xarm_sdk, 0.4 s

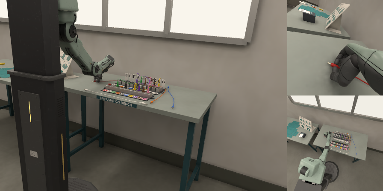R 760 210 857, -18 16 -97, 66 75 0, 1, tips 22 40 128, 25 67 130, 8 52 89, -13 49 80. Base. Camera -963 -837 1400, 90 31 -31, 34 -94 7
arm.set_servo_cartesian([759.7, 209.8, 856.9, 179.8, -14.0, 139.0])
arm.set_gripper_position(4)
arm.move_thumb(22.3, 40.1, 127.9)
arm.move_index(24.7, 67.5, 130.4)
arm.move_middle(8.3, 52.1, 89.0)
arm.move_ring(-13.3, 48.5, 79.6)
base.move(0.0, 0.0, 0.0)

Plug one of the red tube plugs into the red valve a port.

arm.set_servo_cartesian([759.7, 209.5, 860.4, 179.8, -14.0, 139.0])
arm.set_gripper_position(0)
arm.move_thumb(24.4, 54.4, 122.1)
arm.move_index(27.3, 54.2, 123.6)
arm.move_middle(8.3, 52.2, 82.3)
arm.move_ring(-13.3, 48.6, 73.6)
base.move(-0.1, 0.0, 0.0)
